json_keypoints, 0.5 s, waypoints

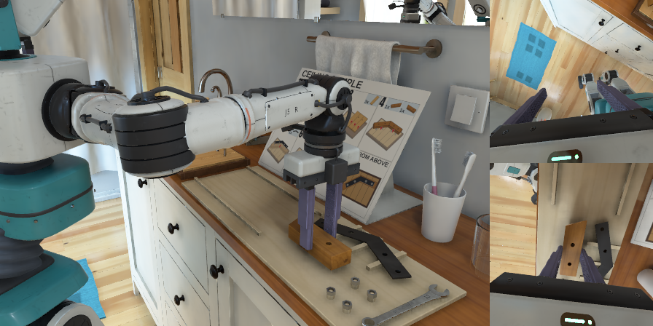R 149 -629 42, 0 0 -100, 82 -57 0, 43. L 290 299 223, 0 0 -100, 0 -100 0, 128. Base. Camera -497 -796 439, 84 41 -36, 43 -90 -1
{"right": {"points": [149.1, -628.2, 161.9, 122.9, -610.6, 41.9, 174.6, -646.5, 41.9]}, "left": {"points": [290.1, 300.0, 342.8, 290.6, 225.5, 223.2, 290.0, 373.5, 222.5]}, "base": [0.0, 0.0, 0.000]}

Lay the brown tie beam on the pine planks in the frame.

{"right": {"points": [185.7, -587.4, 228.0, 163.6, -572.5, 108.1, 207.1, -602.8, 108.0]}, "left": {"points": [290.0, 300.4, 342.8, 290.5, 225.8, 223.1, 289.9, 373.8, 222.4]}}
